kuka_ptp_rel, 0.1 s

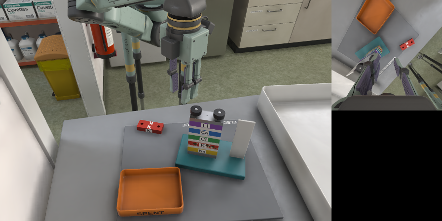R joints 38 121 -74 82 -60 108 -80, 713 91 221, 0 0 -100, -72 -69 0, 36. Torso joints 588. Base. Camera 1163 66 559, -74 -2 -67, -1 100 -2

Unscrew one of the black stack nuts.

PTP_REL {A1 -1.78, A2 -0.04, A3 -1.20, A4 -1.50, A5 -0.30, A6 -0.26, A7 3.93}
